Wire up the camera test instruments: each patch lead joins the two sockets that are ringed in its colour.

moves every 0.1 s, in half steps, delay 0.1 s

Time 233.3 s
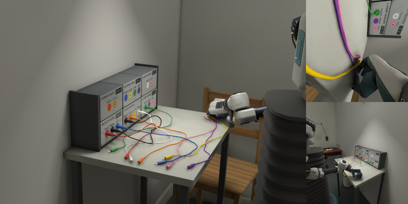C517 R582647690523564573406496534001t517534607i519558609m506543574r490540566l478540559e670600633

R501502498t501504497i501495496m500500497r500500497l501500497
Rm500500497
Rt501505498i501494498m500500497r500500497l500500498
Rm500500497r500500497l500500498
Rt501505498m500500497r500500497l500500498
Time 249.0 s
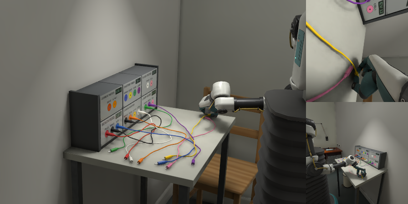C517 R575647694538581545425498566001t518535606i518557608m507544568r490540560l479540554e652604635

R500498500t500503499i500497499m500500499r500500499l500500499
Rt501500500i500499500m500500502r500500501l500500501
Rt501497500i500502500
Rt500495501i499504499
Ri500504499r500500501
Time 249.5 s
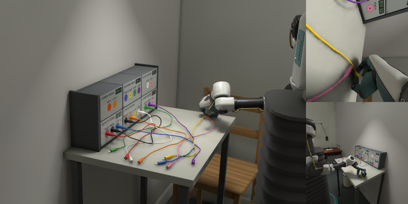C517 R575647694538581545425498566004t518532606i518559608m507544569r490540560l479540554e652604636

Rt500499500i500503500m500500502r500500502l500500502
Rl501499502
Ri500501500m500500504r500500502l501499503
Rr500500502
Rm500500503r500500502l500500502
Rt499500500r500500502
Rl500500501
Rr500500501l500500501
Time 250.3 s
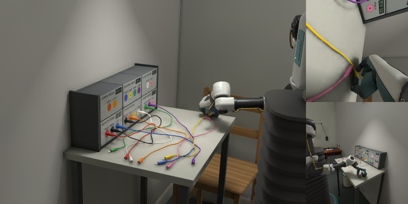C517 R575647694538581545425498566007t517531606i518563607m507543574r491540565l479539559e652604636

R498498499501500498500
R498498499505500496500
R498498496508502493500
R498500496514502488500
R496500495521502483500
R496502495525504481500
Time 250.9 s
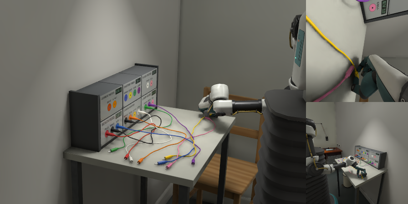C517 R575647694544573552426498567007t517531606i518563607m507543574r491540566l479539559e648606631

R496502495522504482500
R496502495519502485500
R498500496513502490500
R500500497506500495500t501499500
Rt502499500
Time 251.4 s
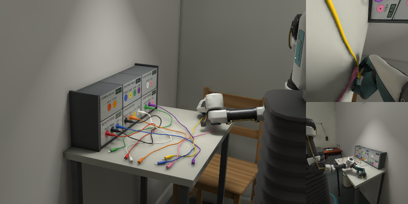C517 R574647693553560560427497568007t516531606i518563607m507543574r491540566l479539559e642609625

hold
Rt502504501i500496501
Rt501504501
Ri500495500
Rt501503500i501494500
hold
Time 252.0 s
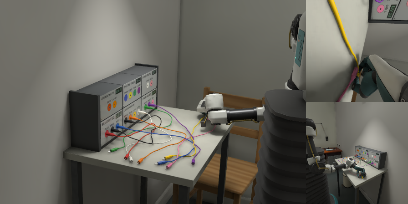C517 R574647693553560560426497568002t517534607i518559608m507543574r491540566l479539559e642609625

Rt501499499i500498499
Rt501502498i501497497m500500498r499501498l500501498
Rt501505497i501495496m500500497r500500497l501500497
Rm500500497r500500497l501501497
Rt501506498i501494498m500500497r500500497l501501498
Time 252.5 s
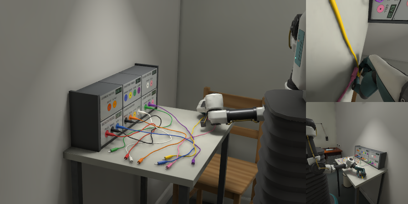C517 R574647694553560560426497568001t517534606i519557607m507544572r490540563l479539557e642609625

Rm500500497r500500497l500500498
Ri501494497m500500497r500500497l500500498
Rm500500497r500500497l500500498
hold
R501498498t502508496i502491495m500500497r500501498l500501498
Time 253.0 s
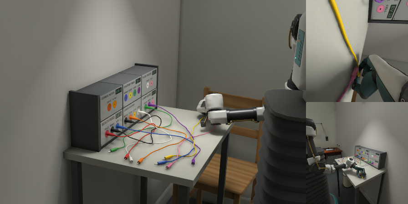C517 R574647693552560560426497568001t517535606i518557608m507544567r490540559l479540553e642609625

R501494498m500500497
R500484500501496498500t502509496i502490495l500501498
R498470499501492498500t501508497i501492496m500501498r499501499
R495456496501484498500t500505498i500495498l500501499
R489450491501476498500t500504498r500501499
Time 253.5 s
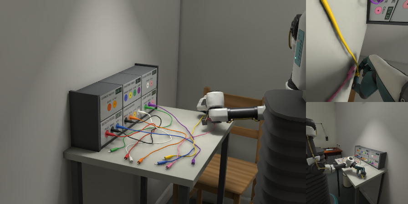C517 R574642694550560563423497564001t518534606i518557608m507545563r490541557l478541551e645608626

R480452490502468497500r500502499
R470458487502462497500r500501500
R461462485502460497500m500500501
R457466484502460497500
R455468483501460498500
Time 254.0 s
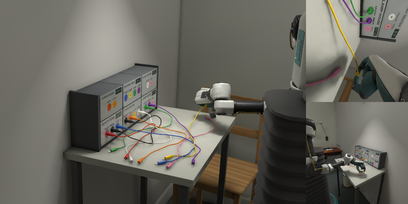C517 R566632691529557577407498537001t517534606i518557608m507545564r490543556l478542551e651607629

R453470482501460498500
R455472480502458497500
R453474479502458497500
R453476479502460497500t500505498i501494497
R452476478503460500500t500504498i501495497m500500499
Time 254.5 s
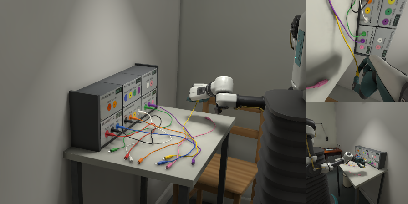C517 R552626686500555583400501499001t517534606i518557608m507545564r490543556l478542551e653605632

R452476478501460498500t500505498
R451478475502460497500t501506497i502494496r500501499
R450480474502460497500t501507497i502493496
R446482471502458497500t501508496i501492495
R445482470502458497500t501509496i501491495
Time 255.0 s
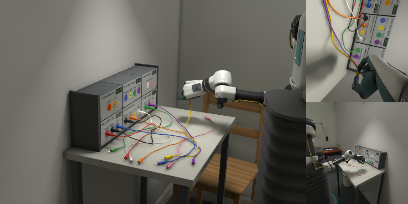C517 R540622681475554581405503469001t517534606i519557608m507545563r490543556l478542551e651604635

R443484469501458498500
R441486465501460498500
R438488462502460497500
R433492459502460497500
R430498453502460497500
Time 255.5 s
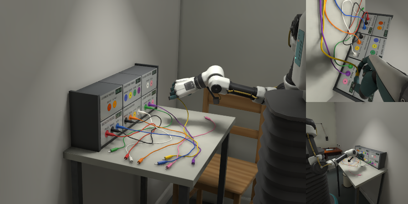C517 R522619671448553567424507436001t517535606i520557608m507545563r490543556l478542551e641604637

R426504448502462497500
R423510443501466496500
R424520441500470497500
R425528437501474498500
R434538444501478498500
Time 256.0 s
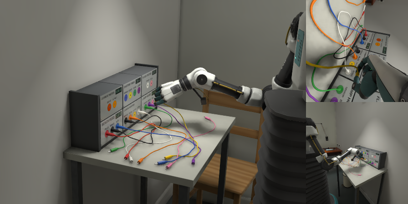C517 R505623658435554553441509419001t517535606i520557608m507545563r490543556l478542551e623606628

R445542457501480498500
R458542475501478498500
R470536490501476498500
R480528500501478498500
R489518501500484500500
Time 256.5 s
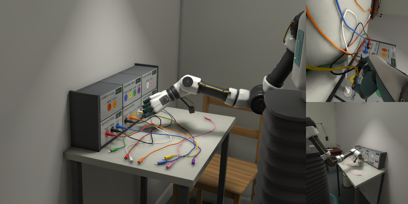C517 R494634652427554541458511410001t517535606i520557608m507545563r490543556l478542551e612603626

R494508501500490500500t501506497i500493496
Rt501504498i500495497
R501496498
hold
Rm500500501r500499501
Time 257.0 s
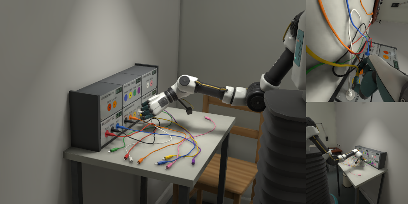C517 R493635652425554538462511408001t518534606i519557608m507545563r490543556l478542551e610602628

hold
hold
R502496497
hold
hold
R502496497
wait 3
R500496500506500499500
R497498500514498498500
R493498499522496497500
